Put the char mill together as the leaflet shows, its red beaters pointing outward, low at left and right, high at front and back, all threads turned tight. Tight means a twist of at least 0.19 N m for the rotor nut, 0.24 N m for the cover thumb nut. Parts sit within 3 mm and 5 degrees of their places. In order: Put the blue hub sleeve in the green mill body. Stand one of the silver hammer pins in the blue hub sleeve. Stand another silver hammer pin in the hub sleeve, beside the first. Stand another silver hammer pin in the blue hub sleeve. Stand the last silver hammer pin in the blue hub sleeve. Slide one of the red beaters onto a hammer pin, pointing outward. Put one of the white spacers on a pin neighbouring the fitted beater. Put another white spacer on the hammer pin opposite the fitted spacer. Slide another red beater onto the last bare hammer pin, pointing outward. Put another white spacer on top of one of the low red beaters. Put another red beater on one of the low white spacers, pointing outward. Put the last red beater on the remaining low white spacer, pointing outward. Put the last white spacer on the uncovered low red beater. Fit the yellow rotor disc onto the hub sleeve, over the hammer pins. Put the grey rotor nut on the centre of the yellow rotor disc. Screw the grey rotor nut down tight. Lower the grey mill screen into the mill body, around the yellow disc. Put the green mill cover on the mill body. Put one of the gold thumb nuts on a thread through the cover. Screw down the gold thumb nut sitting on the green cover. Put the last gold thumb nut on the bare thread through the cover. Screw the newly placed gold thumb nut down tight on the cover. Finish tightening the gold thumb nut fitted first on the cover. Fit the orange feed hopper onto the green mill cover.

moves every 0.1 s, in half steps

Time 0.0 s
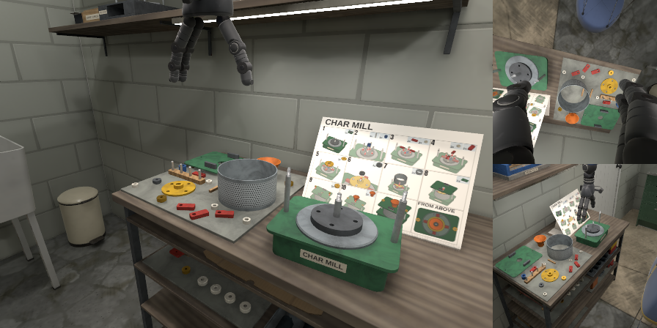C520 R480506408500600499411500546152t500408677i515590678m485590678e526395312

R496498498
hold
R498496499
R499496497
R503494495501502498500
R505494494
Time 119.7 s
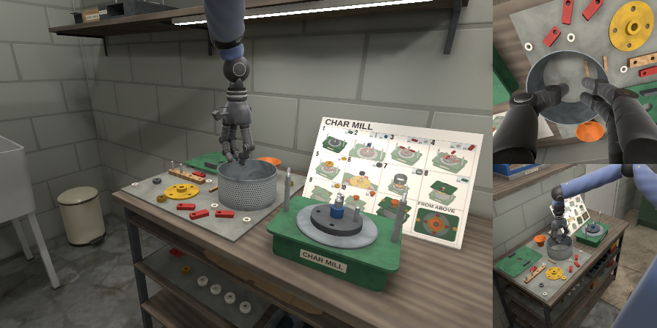C520 R491570455501600500438501578020t500478676i515521678m485520678e488442354

R404508575502474501500e467506580
R405508573500474500500e463510582
R406510576500476500500e461514583
R406514576502476501500e458516584
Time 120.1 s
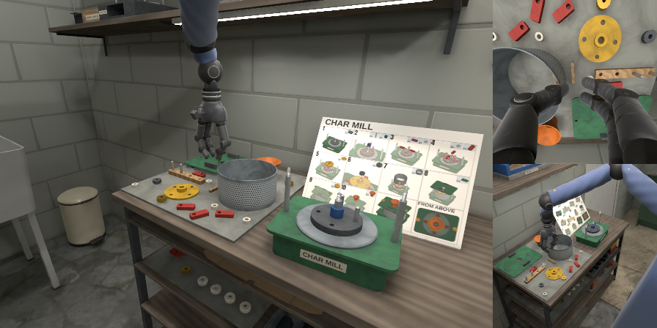C520 R471572471500600500424501565020t500478676i515521678m485520678e479442371

R404518575502474501500e455518582
R405520573501474503500e452526583
R408522573500474504500e448528581
R412522570500476504500e449530575
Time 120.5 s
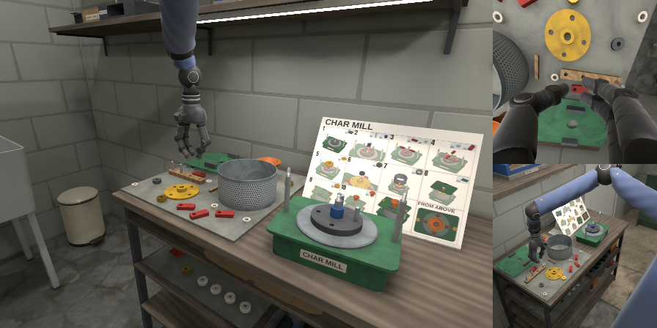C520 R451577488498600499413499549020t500478676i515521678m485520678e468446389

R418522566500478504500e450532569
R427520557502480505500e451526563
R438518547502484505500
R449514539500486504500
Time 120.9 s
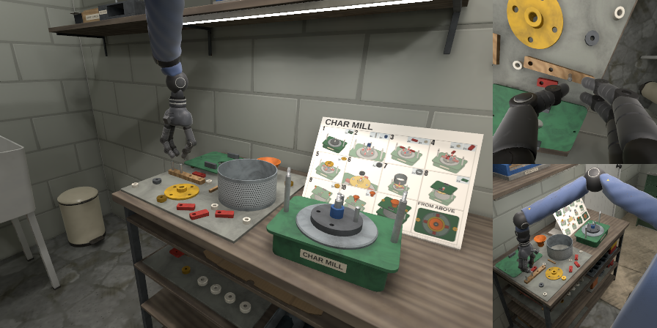C520 R435582500495600498407495535020t500478676i515521678m485520678e458451402

R460512531501490503500
R471510522502494501500
R483506512502496501500
R490500506
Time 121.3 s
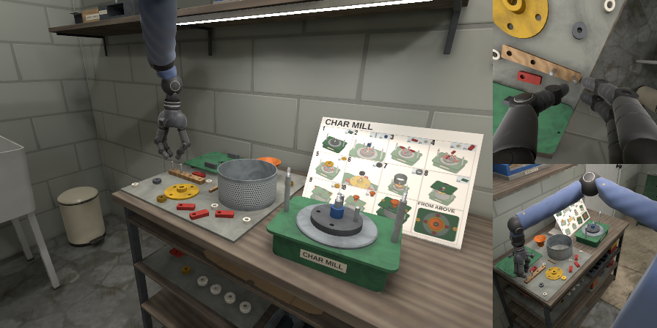C520 R429585505493600498405494530020t500478676i515521678m485520678e453453408

R495498502
hold
hold
hold
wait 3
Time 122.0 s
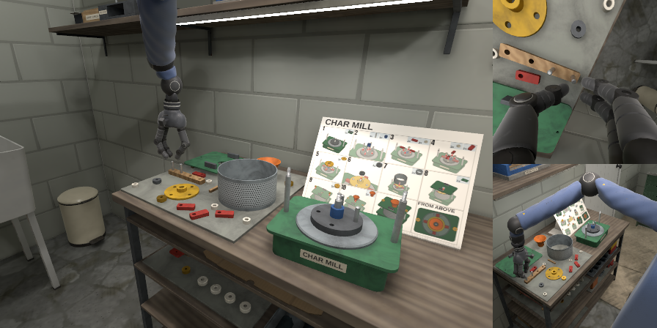C520 R428585506493600498405494530020t500478676i515521678m485520678e453454408

R500514500
R501530498
R498532499
R498524499
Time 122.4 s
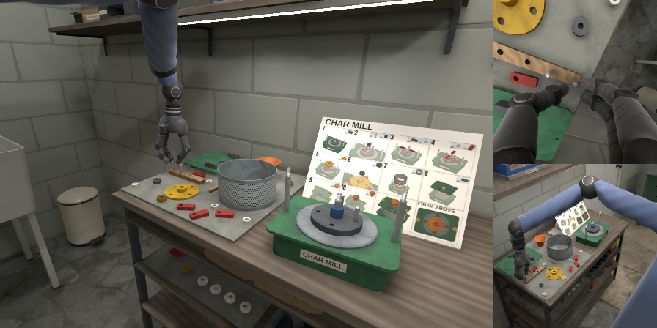C520 R429591506493600498405494529020t500478676i515521678m485520678e453457408

R498512499
hold
hold
Rt500503500i500497500m500496500
Rt500504500i500496500
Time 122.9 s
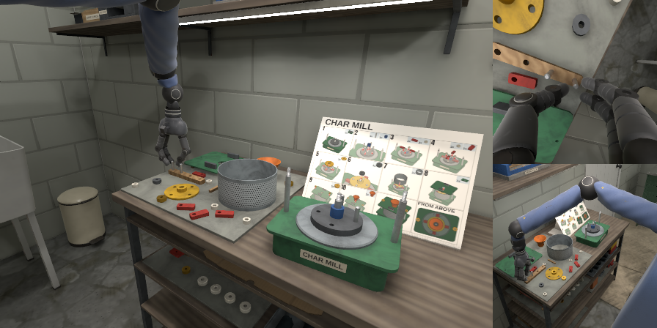C520 R429592506493600499405494529019t500479676i515520678m485520678e453459409

Rm500496500
Rt500504500i500496500m500496500
Rt500504500i500496500m500496500
Rt500504500i500496500m500496500
